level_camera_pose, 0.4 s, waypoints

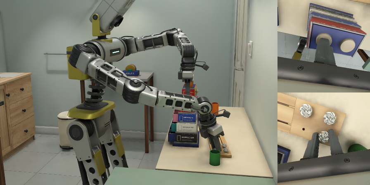R 322 545 1314, 31 94 13, 40 0 -92, 22. L 228 360 1525, 1 100 -1, -19 -1 -98, 0. Base. Camera 577, 0 22 98, 100 2 0
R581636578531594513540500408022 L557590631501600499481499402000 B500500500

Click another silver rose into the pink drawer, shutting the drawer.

R577628577525596509548496412001 L557593632501600500481500402000
